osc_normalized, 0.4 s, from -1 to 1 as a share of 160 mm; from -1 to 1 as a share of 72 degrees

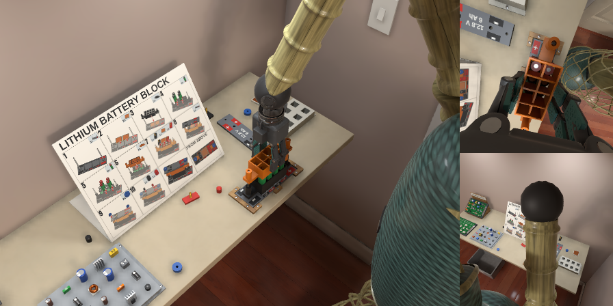R 519 -159 963, -1 0 -100, -94 34 1, 53. Camera 238 683 1964, 28 -60 -75, -91 -42 0

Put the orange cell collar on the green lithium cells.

[0.002, -0.003, -0.027, 0.000, 0.000, 0.000, 0.26]
